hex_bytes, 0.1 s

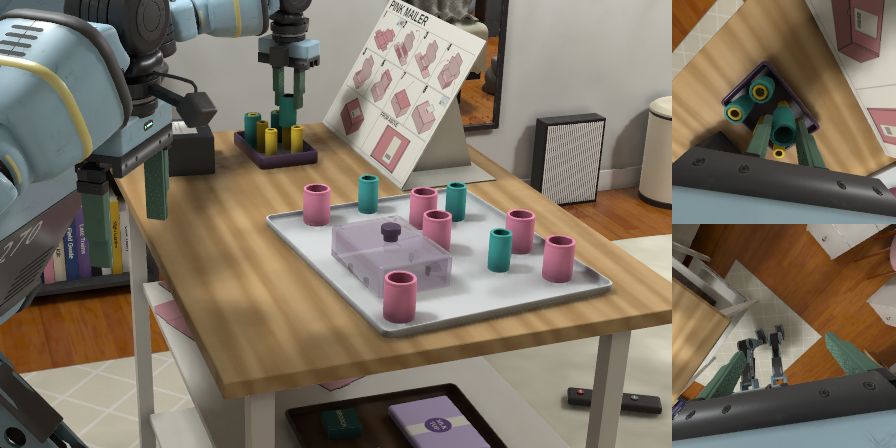R -188 409 960, 0 100 0, -28 0 -96, 110. L -79 593 2038, 0 100 0, 87 0 -50, 32. Base. Camera 698, 1 38 92, 100 -2 0

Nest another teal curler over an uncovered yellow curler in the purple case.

8008008008008008000008057FD890800800800B9D800800800
